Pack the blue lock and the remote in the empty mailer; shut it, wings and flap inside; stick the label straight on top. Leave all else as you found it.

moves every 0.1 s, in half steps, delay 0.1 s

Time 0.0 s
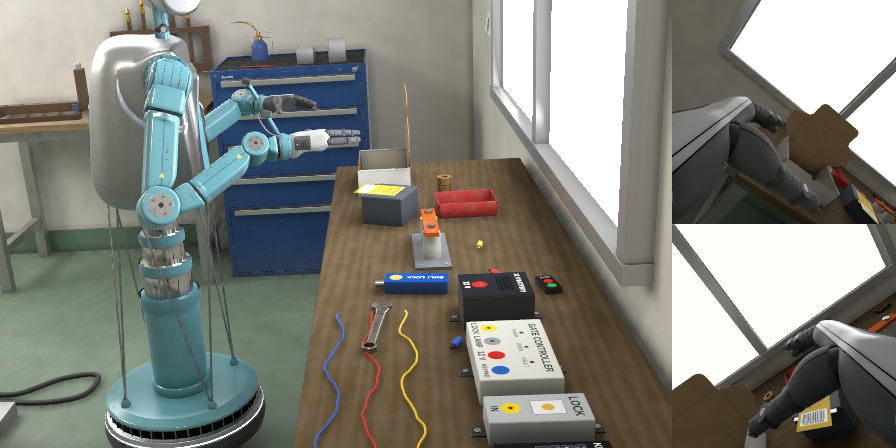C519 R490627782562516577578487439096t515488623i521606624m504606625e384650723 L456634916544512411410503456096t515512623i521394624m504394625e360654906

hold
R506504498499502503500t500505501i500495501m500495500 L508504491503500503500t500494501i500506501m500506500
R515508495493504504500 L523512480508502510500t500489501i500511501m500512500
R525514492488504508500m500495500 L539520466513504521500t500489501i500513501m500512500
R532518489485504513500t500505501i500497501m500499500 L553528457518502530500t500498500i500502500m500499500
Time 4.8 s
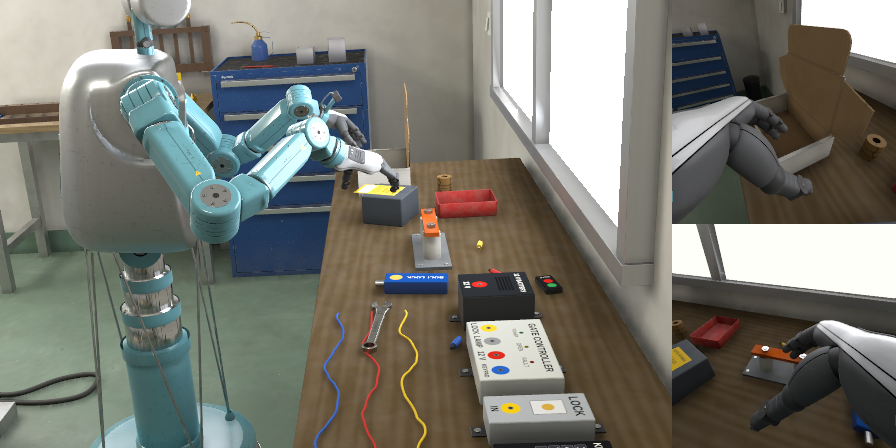C519 R507639705509579561599500486093t515493625i521600626m504601625e434624624 L504643816561579491485500401072t515497624i521410625m504409625e412645816

B489429498
B489428498
B489428498
B490428498
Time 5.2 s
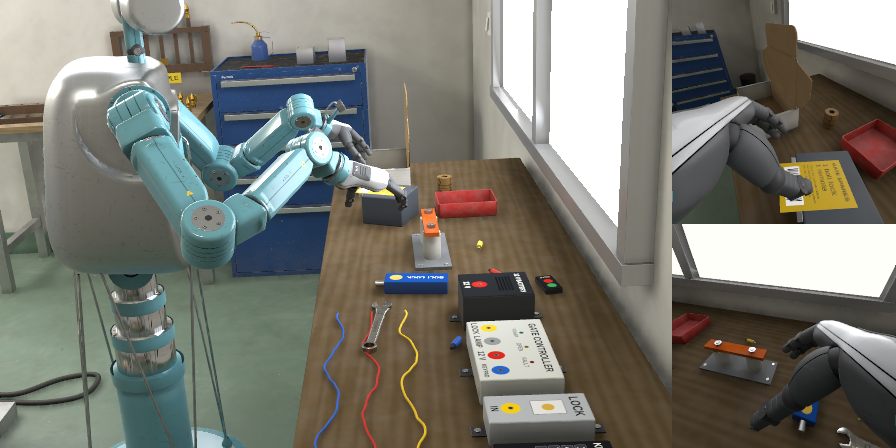C519 R509638671509579561599500486093t515493625i521600626m504601625e435624591 L506643783561579490484500401072t515497624i521410625m504409625e414645783

B490428498
B489429498
B489430498
B490432498
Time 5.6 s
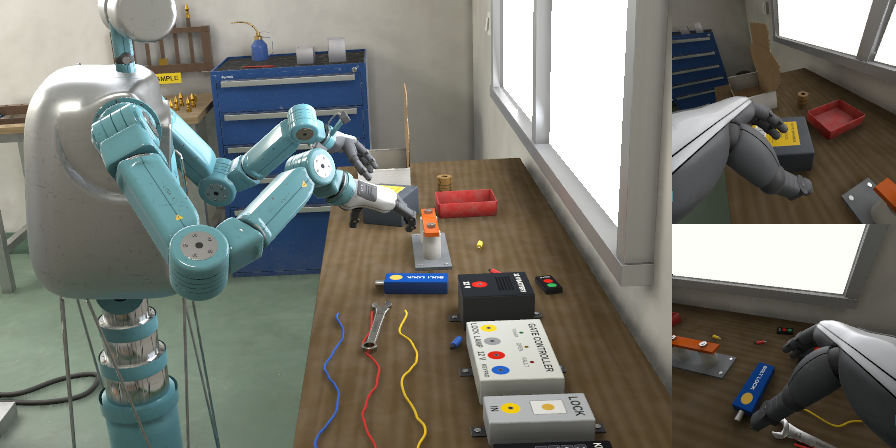C519 R511639638509579561599500485093t515493625i521600626m504601625e436624558 L508643749561579490484500401072t515497624i521410625m504409625e417645750

B491433498
B491435498
B490437498
B491440499
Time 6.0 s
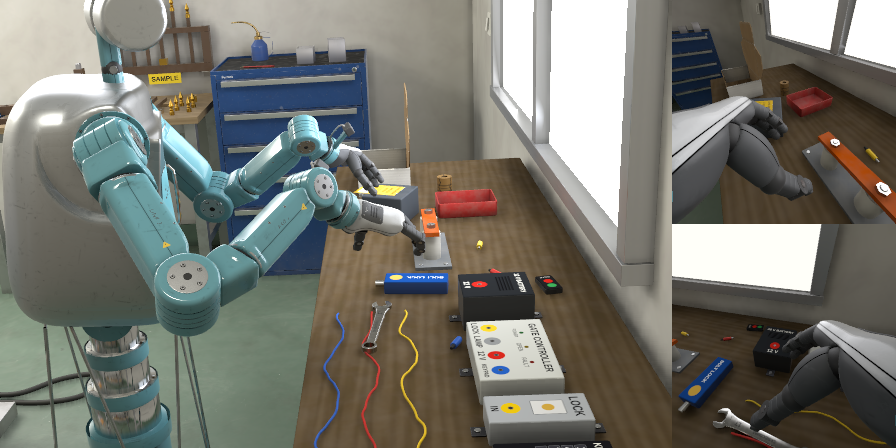C519 R512639607510579561599500484093t515493625i521600626m504601625e437624528 L511643718561579490483500401072t515497624i521410625m504409625e419645720

B492443499
B492446498
B492449498
B493452499
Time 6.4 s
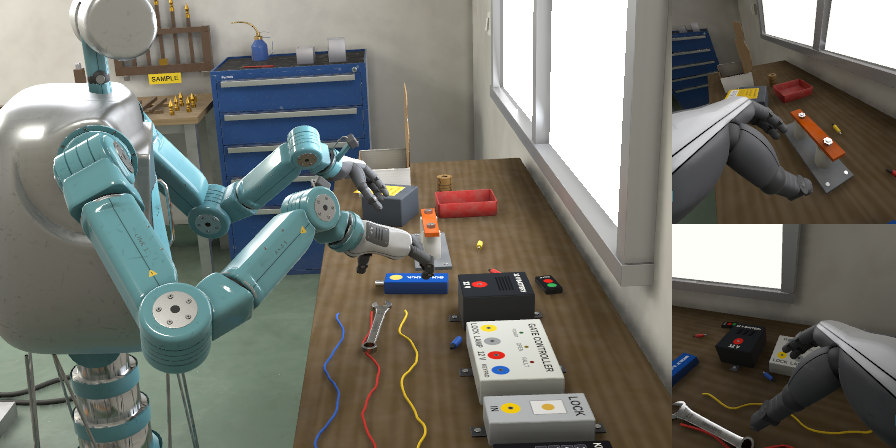C519 R513639580510579561599500484093t515493625i521600626m504601625e438624501 L512643691561579489483500402072t515497624i521410625m504409625e420645693

B494456499
B494460499
B495465499
B495469499
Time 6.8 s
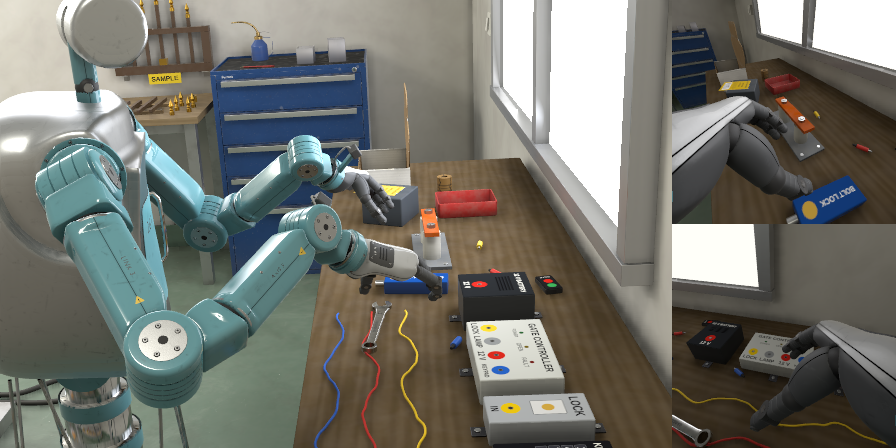C519 R514639559510579561599500484093t515493625i521600626m504601625e438624481 L513643670561579489482500402072t515497624i521410625m504409625e421645673

B496473499
B497478499
B498483500
B498488500
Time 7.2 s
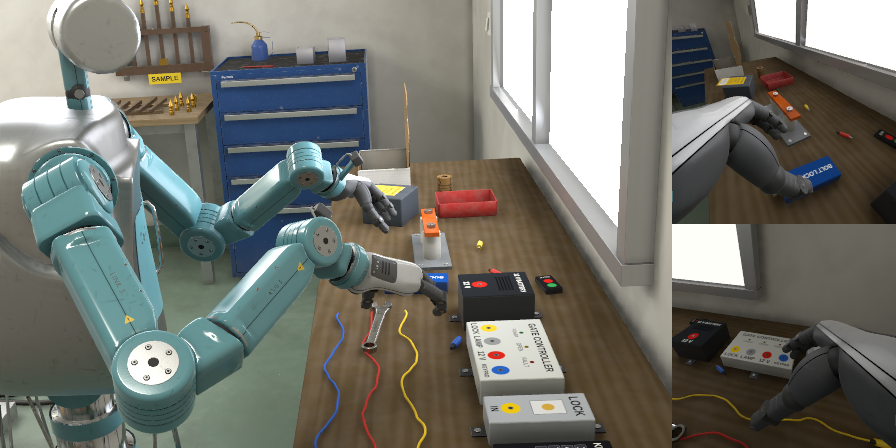C519 R514638546510579561599500483093t515493625i521600626m504601625e438624468 L514643657561579489482500402072t515497624i521410625m504409625e422645660

B499492500
hold
hold
hold
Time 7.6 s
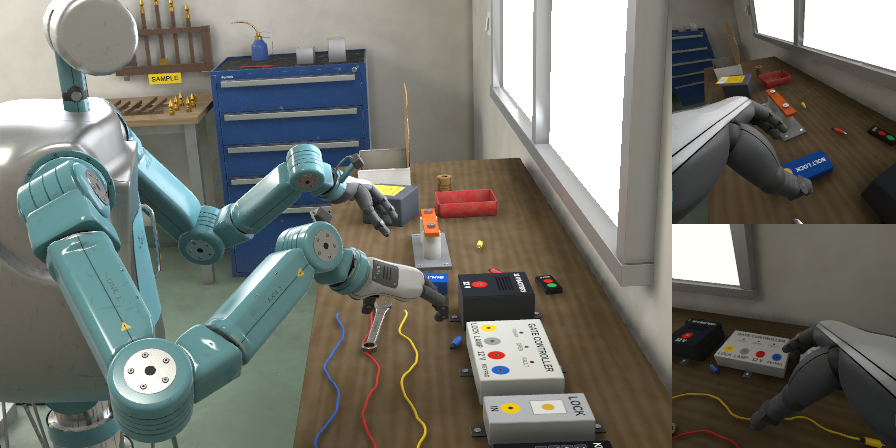C519 R514638542510579561599500483093t515493625i521600626m504601625e439624464 L514643654561579489482500402072t515497624i521410625m504409625e422645656

hold
hold
hold
hold
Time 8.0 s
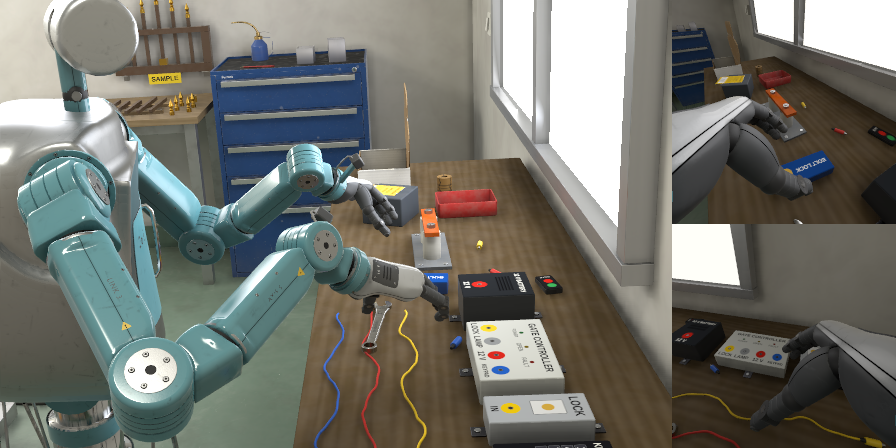C519 R514638542510579561599500483093t515493625i521600626m504601625e439624464 L514643654561579489482500402072t515497624i521410625m504409625e422645657

L496520512
L491540524500498500500
L490560533500496500500
L494568534500496500500
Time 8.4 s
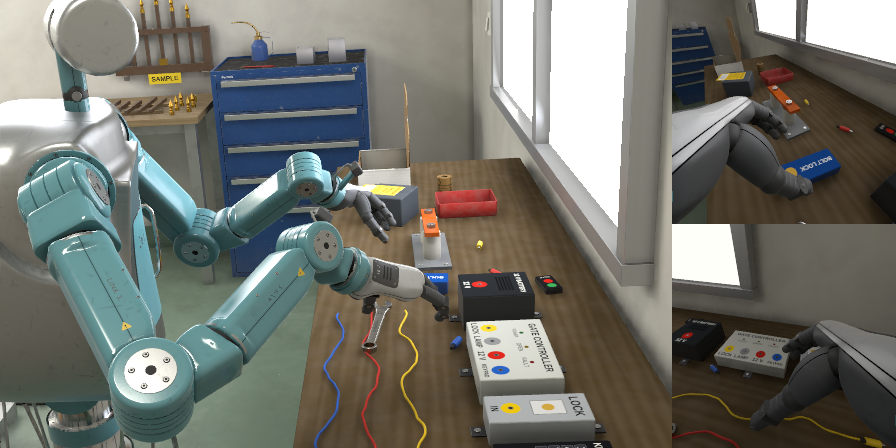C519 R514638543510579561599500483093t515493625i521600626m504601625e439624464 L513649657561579490483500401072t515497624i521410625m504409625e419646658

L498558526500496500500
L503538516
L502520506
hold
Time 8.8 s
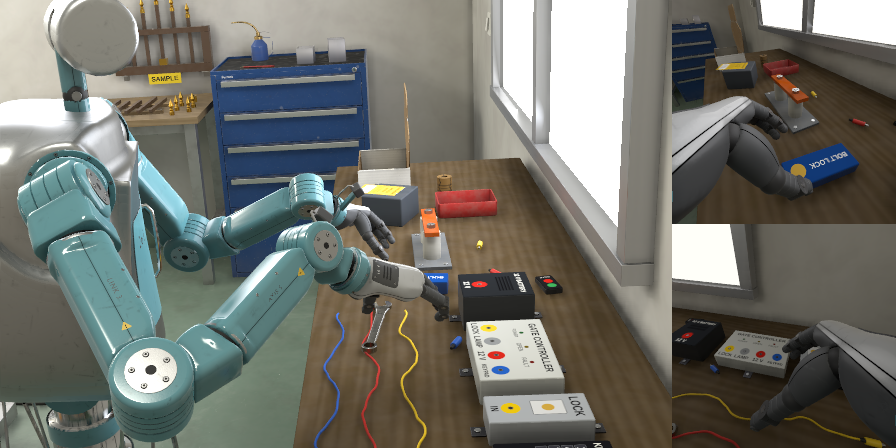C519 R514638542510579561599500483093t515493625i521600626m504601625e439624464 L513660662561579491485500401072t515497624i521410625m504409625e414649659

L500500500
hold
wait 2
L511512496e507496502
L523526494
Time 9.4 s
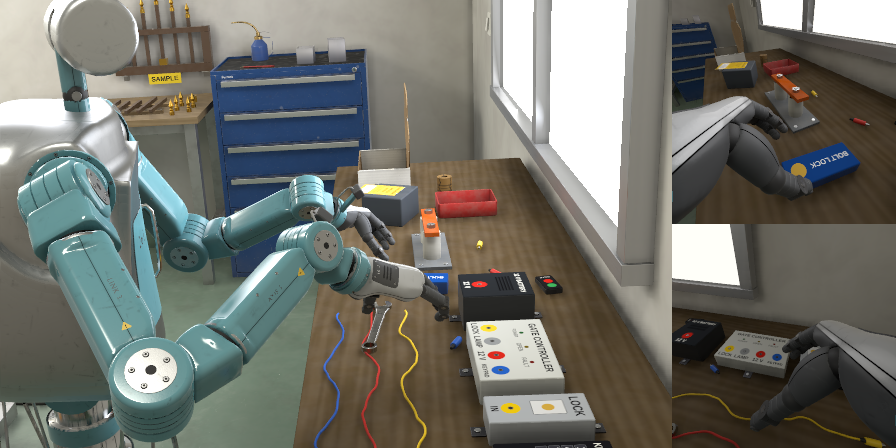C519 R514638542510579561599500483093t515493625i521600626m504601625e439624464 L513660662561579491485500401072t515497624i521410625m504409625e413649659

L534540493
L541548491t500496500i500502500m500503500
L541548489t500491500i500508500m500508500e527488491
L535544491t500487500i500512500m500512500e528484501
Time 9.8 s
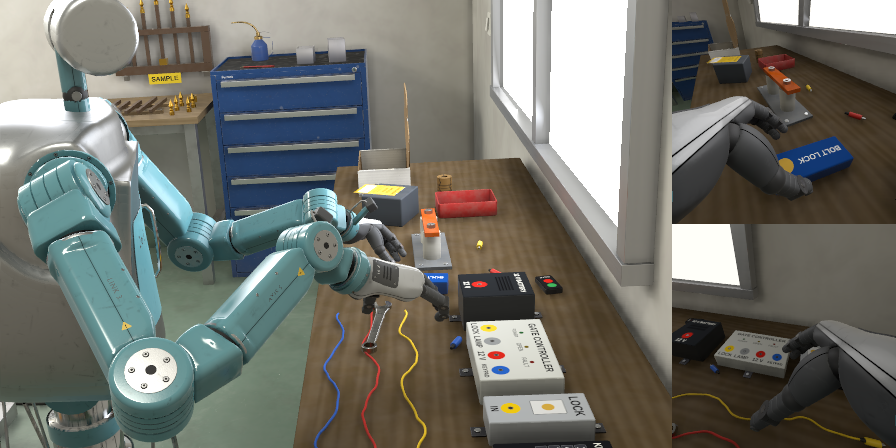C519 R514638542510579561599500483093t515493625i521600626m504601625e439624464 L520668661561579491485500401071t515496624i521410625m504410625e417648656

L528534497500498500500t500488500i500512500m500512500e524486503
L520526498t500489500i500511500m500501500e520488502
L513516496t500496499i500502499m500501499e513488506
L507510496t501484497i499510498m500505498e507492508
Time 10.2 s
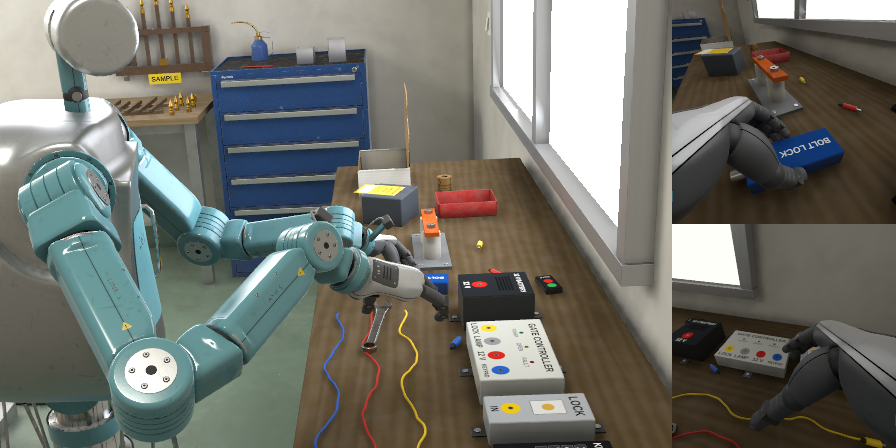C519 R514638543510579561599500483093t515493625i521600626m504601625e439624464 L526675660561579492486500401047t515483624i521422626m504420626e422645657

L504506499t502471492i499520495m500510497e504496505
Lt503469491i499523495m500511498
Lt503465489i499526494m500514497
Li499526494m500514497
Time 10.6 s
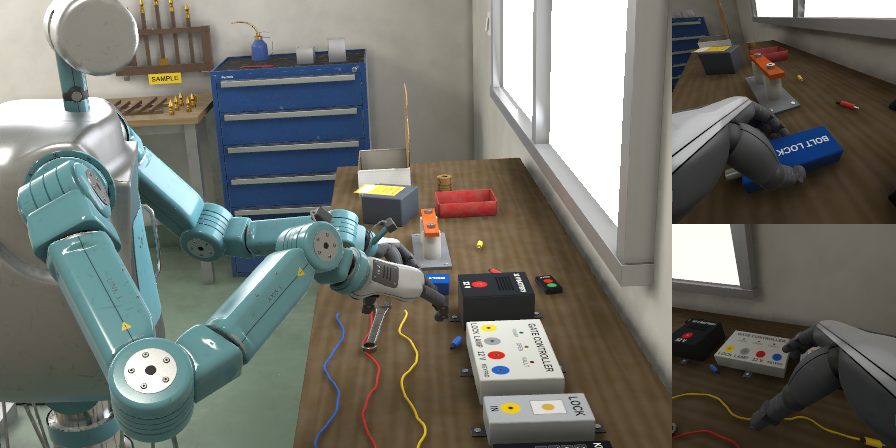C519 R514638542510579561599500483093t515493625i521600626m504601625e439624464 L527676659561579491486500401044t515481624i521422625m504421624e424644658

Lt502473493i500520496m500510498
L498504501t501490498i500506499m500503499
Lt500500499i500499500m500499500
Lt500501500i500498500m500498500
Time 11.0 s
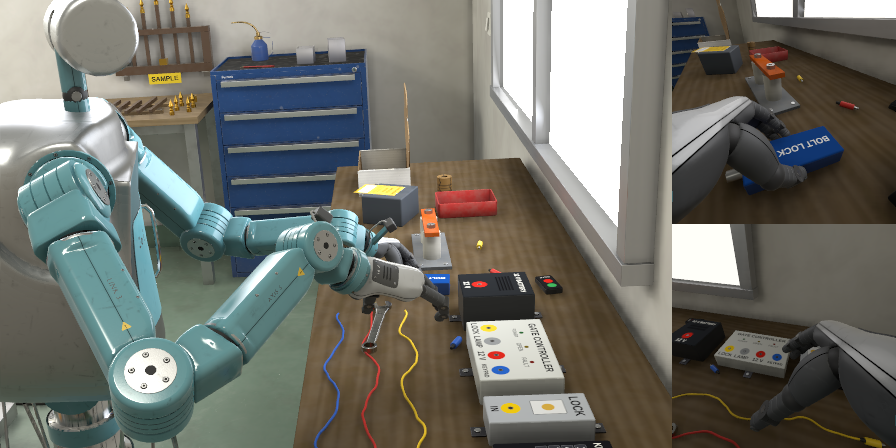C519 R514638542510579561599500483093t515493625i521600626m504601625e439624464 L527676659561579491486500401045t516483624i521422625m504422625e424644658

Li500498500m500497500
Lt499501500i500497500m500497500
Lt499502500i500496500m500497500
Li500498500m500499500
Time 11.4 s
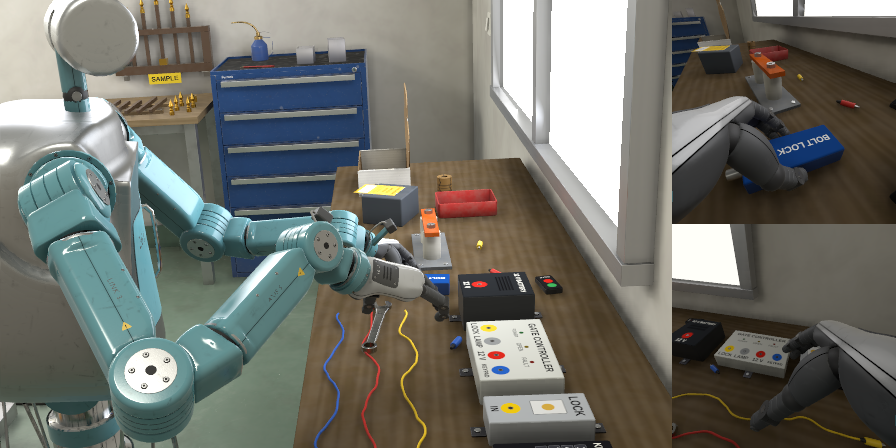C519 R514638542510579561599500483093t515493625i521600626m504601625e439624464 L527677659561579491486500401051t516485624i521419625m504419625e423644658

Lt500503500
Lt500503500
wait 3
L500502500
L500504500t500497501i500503501m500502501
L502506499t500494501i500508501m500508501
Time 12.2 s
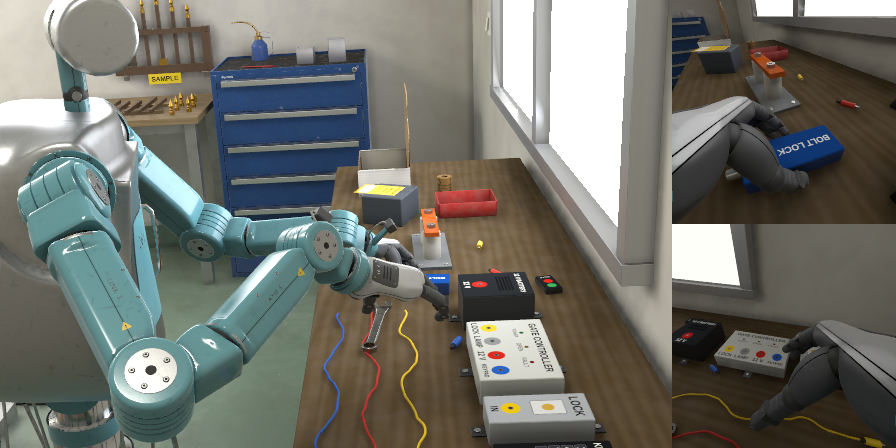C519 R514638542510579561599500483093t515493625i521600626m504601625e439624464 L527677659561579491486500401055t515488624i521418625m504418625e423644658

L502506499t500495500i500507500m500510500
Lt500496500i500505500m500505500
L499504498t500493499i500505499m500501499
Lt501478495i500513497m500505498
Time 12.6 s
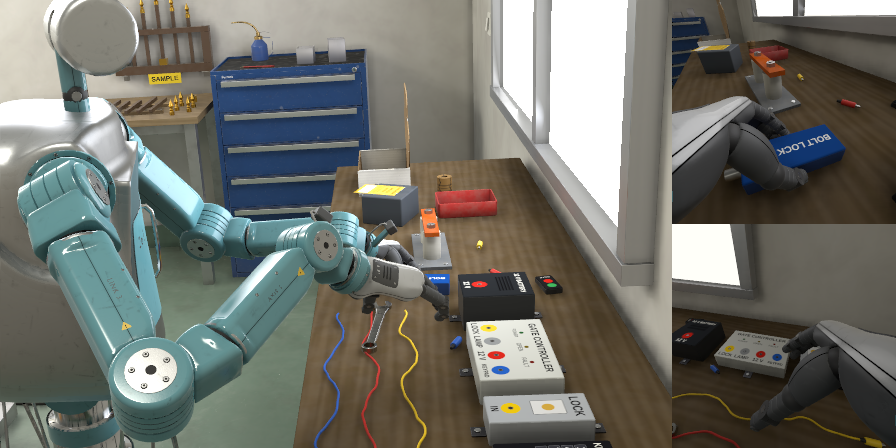C519 R514638543510579561599500483093t515493625i521600626m504601625e439624464 L527678660561579492486500401047t515485625i521423626m504423626e424644657

Lt503465490i499522495m500511497
R501498496500504500500 L499500498t503463489i499524494m500513497
R502496487500508500500 L499494498t503463488i499526493m500514497
R505494471498518501500 L499480498
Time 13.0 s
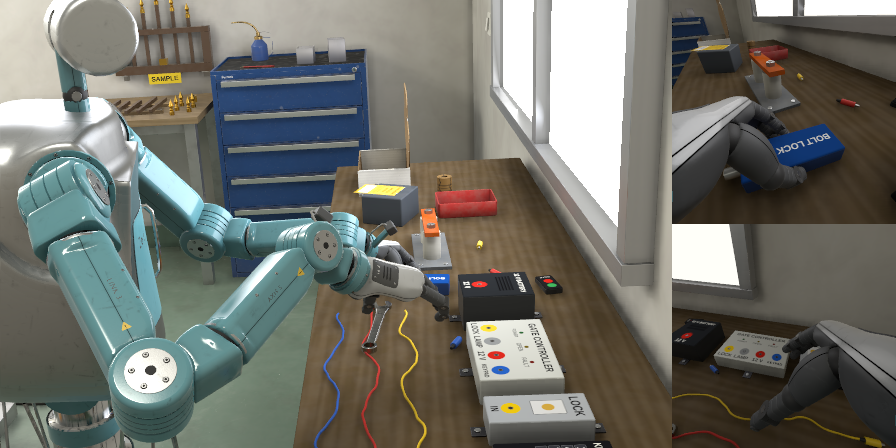C519 R514638542511579561598500482093t515493625i521600626m504601625e439624464 L527678659561579492486500401044t515482624i521424625m504423625e423644657

R508490453496530501500 L497460499t504463488
R509484438496542499500 L491436497499502498500t504464489i500525494
R512482427496548499500 L479422494500504500500t504467490i500523494m501513497
R515480424496552501500 L469420489500514500500t504469491i500521495m501512497e485496532
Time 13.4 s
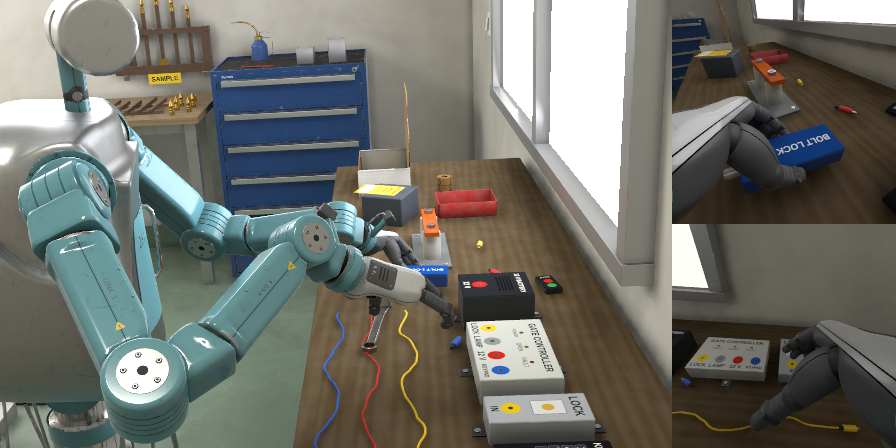C519 R516636533523580556592500462093t515493625i521600626m504601625e437623462 L526671658561579491485500401044t514482624i521424625m503423625e423644658

R514480422494552502500 L461428485500524500500t504472492i499520495m501511497e475496544
R514480422494552502500 L457442485500538500500t504473493i499518496m500510497e463498554
R514480422494554502500 L457454485500548500500t503474494e455496561
R517480423494554500500 L454462483500552500500i500517496m500509498e452488566
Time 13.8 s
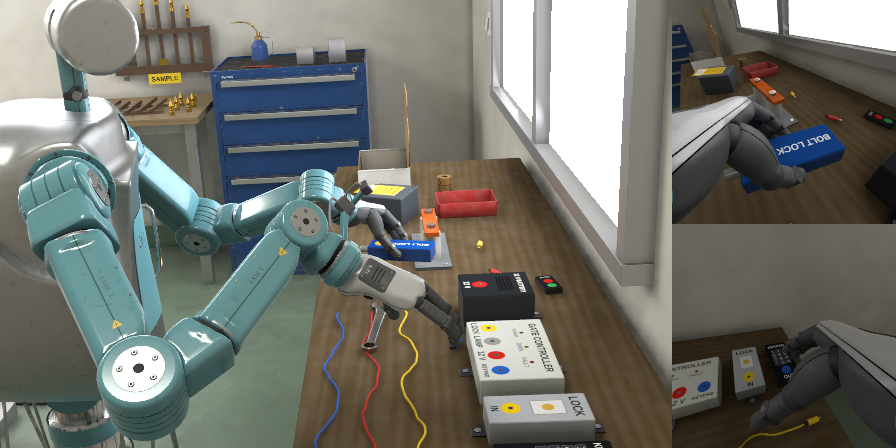C519 R520632515541582541571499430093t515493625i521600626m504601625e437622462 L518656655558579481469500405044t515483624i521424625m504423625e418643667

R517482423494554500500 L454466482500554500500e451482567
R517482423494554502500 L451466480500554500500e454476566
R517480425494552502500 L451466480500554500500t503472493i499518496m501510498e458468564
R518480427494552502500 L454466482498554501500t504469492i499520495m500511497e461462561
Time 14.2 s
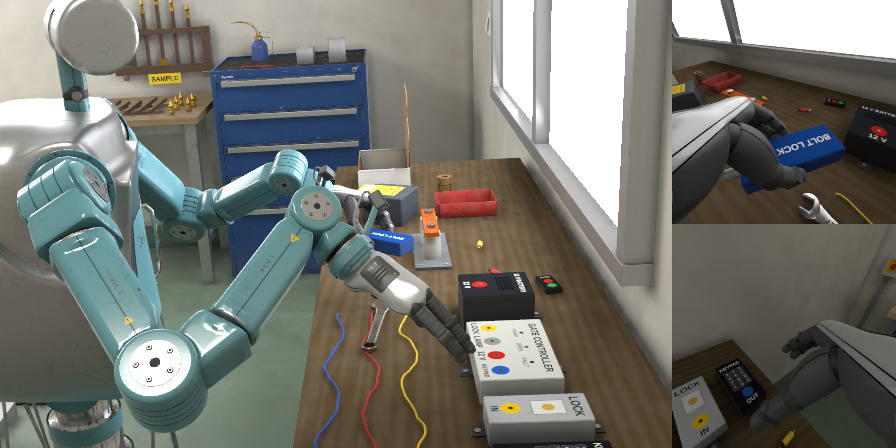C519 R524628497553583518538496408092t515493625i521600626m504601625e443621465 L508649650546579460435500424044t515483624i521424625m504424625e408640680

R517482429494550500500 L458466482497552499500t504468491e468458557
R515486442496540499500e527466499 L466468486499546498500i500521495
R511490456498530501500e520434477 L473472488500538500500m501511497
R507492470498520501500e511442477 L483478493498524501500
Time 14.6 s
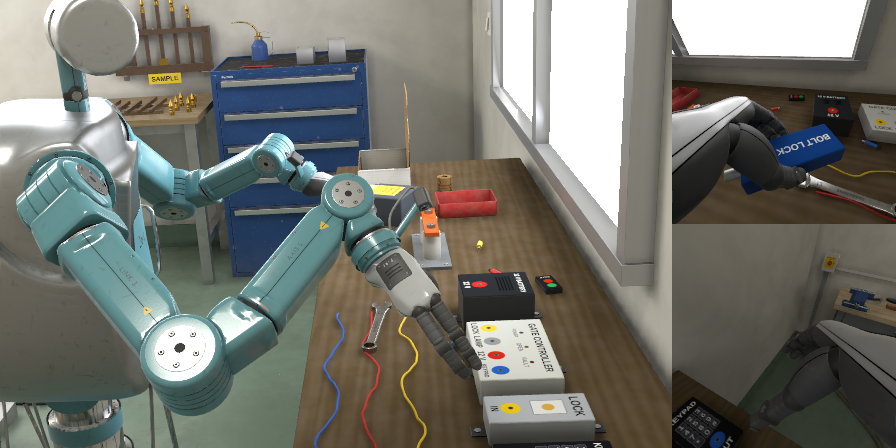C519 R528624482555583496504493400092t515493625i521600626m504601625e449617468 L498642646529579446411500454044t515483624i521424625m503424625e401632692

R501496485498510501500e504470488 L491488497498514501500
R501500496
L499496503
Lt504469492i499520495
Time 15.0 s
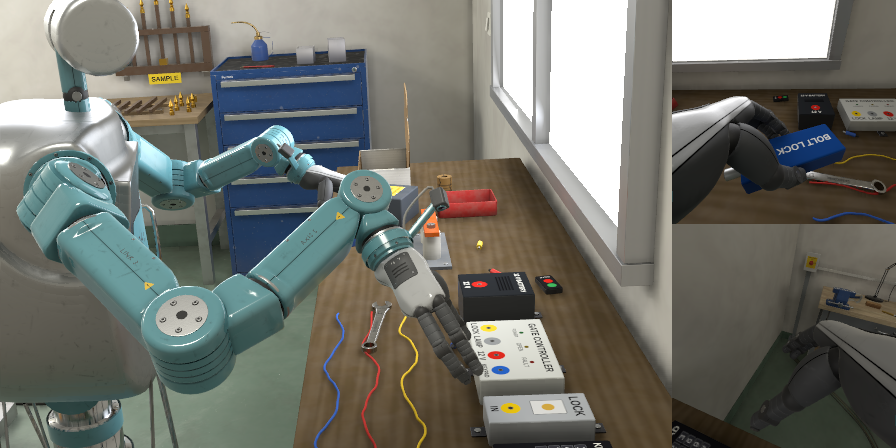C519 R529623478554584490494492401092t515493625i521600626m504601625e451609465 L495640644521579442406500465044t515483624i522425625m504424625e401629695

hold
hold
hold
Lt504470492i499519495m500510497 B501502500
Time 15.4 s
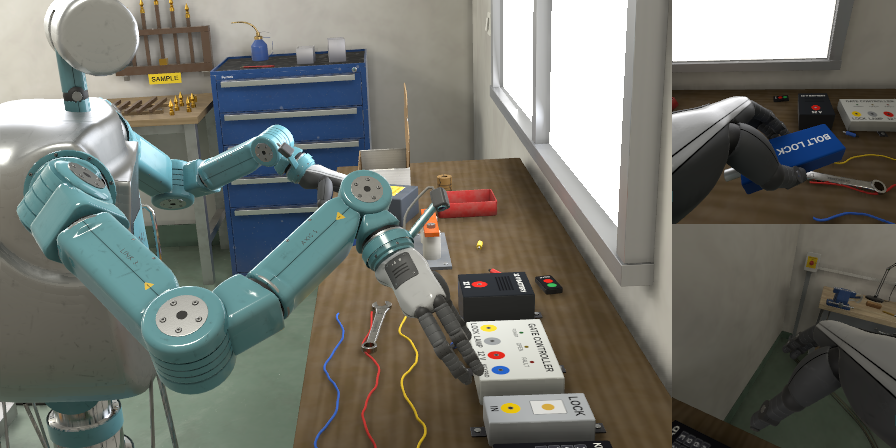C519 R529623478554584490495492400092t515493625i521600626m504601625e451609465 L495639645521579442406500465044t515483624i521425625m504424625e401628695

L500498500 B503506501
B506512503
B509518504
B512524505
